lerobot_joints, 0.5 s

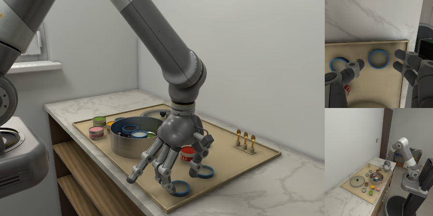R joints -15 31 -49 124 24 48 116, 444 -203 913, 0 1 -100, -99 14 0, 67, tips 0 -46 176, 30 44 178, 0 44 178, -30 125 157. Torso joints 762. Base. Camera 25 -630 1300, 61 73 -32, 77 -64 1
{"j1.pos": -14.6, "j2.pos": 30.9, "j3.pos": -49.3, "j4.pos": 123.7, "j5.pos": 23.9, "j6.pos": 48.2, "j7.pos": 116.2, "grip.pos": 44, "thumb_x.pos": 0.0, "thumb_y.pos": -46.2, "thumb_z.pos": 175.8, "index_x.pos": 30.3, "index_y.pos": 44.1, "index_z.pos": 178.3, "middle_x.pos": 0.0, "middle_y.pos": 44.4, "middle_z.pos": 178.3, "ring_x.pos": -30.3, "ring_y.pos": 124.6, "ring_z.pos": 156.9, "t1.pos": 761.5, "forward.pos": 0.0, "left.pos": 0.0, "turn_left.pos": 0.0}

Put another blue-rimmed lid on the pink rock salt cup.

{"j1.pos": -12.7, "j2.pos": 33.1, "j3.pos": -46.9, "j4.pos": 124.0, "j5.pos": 27.5, "j6.pos": 45.7, "j7.pos": 114.7, "grip.pos": 41, "thumb_x.pos": 0.0, "thumb_y.pos": -42.1, "thumb_z.pos": 175.8, "index_x.pos": 30.3, "index_y.pos": 40.1, "index_z.pos": 178.3, "middle_x.pos": 0.0, "middle_y.pos": 40.4, "middle_z.pos": 178.3, "ring_x.pos": -30.3, "ring_y.pos": 123.9, "ring_z.pos": 157.3, "t1.pos": 761.5, "forward.pos": 0.0, "left.pos": 0.0, "turn_left.pos": 0.0}
